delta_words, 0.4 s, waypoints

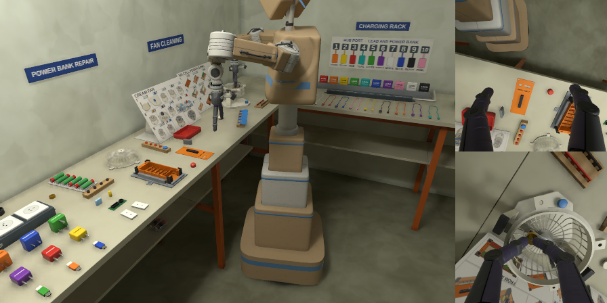R 31 606 2235, 0 100 0, 14 0 -99, 6, tips 0 -13 147, 0 10 147. L -63 538 1356, 0 100 0, -19 0 -98, 126, tips 0 75 146, 0 -74 147. Base. Camera 1587, -2 46 89, 100 4 0

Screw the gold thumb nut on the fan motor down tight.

R up 1 near 1 ccw 51 close 2t500501499i500500499 L right 1 B500500500
